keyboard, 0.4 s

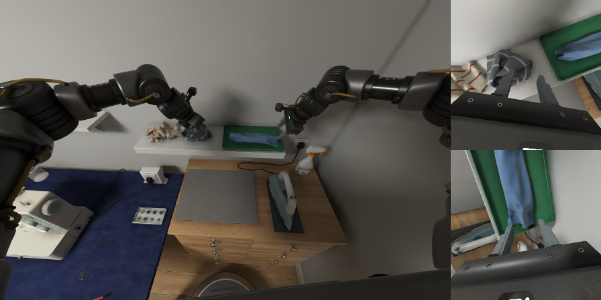R 256 429 552, -19 89 41, 5 -41 91, 50. L -117 388 551, 22 77 59, 81 19 -55, 47. Base. Head -5 45. Camera 1645, 0 71 71, 100 0 0

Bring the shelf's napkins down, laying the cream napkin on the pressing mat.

L> a31 f3 w8 k1 q12 l5
